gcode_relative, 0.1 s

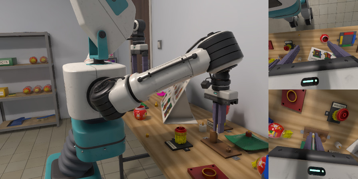R 496 -197 101, 1 0 -100, 0 100 0, 13. L 319 192 283, 0 0 -100, 0 100 0, 128. Base. Camera -77 -783 443, 34 92 -22, 93 -36 -4

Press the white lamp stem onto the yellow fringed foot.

T1 G91 G1 X-12.5 Y13.9 Z9.7 A0.0 B0.0 C0.0 S0.4
